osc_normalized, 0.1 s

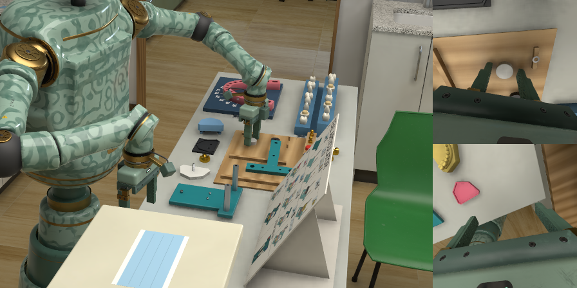R 381 -278 121, 0 0 -100, 0 -100 0, 110. L 407 394 22, 0 1 -100, 9 100 1, 48. Base. Camera 1062 -1510 974, -34 83 -44, 92 40 4

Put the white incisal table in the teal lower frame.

[0.000, 0.000, 0.000, 0.000, 0.000, 0.000, -1.00, -0.003, 0.000, -0.001, 0.000, 0.000, 0.000, 0.13, 0.000, 0.000, 0.000]
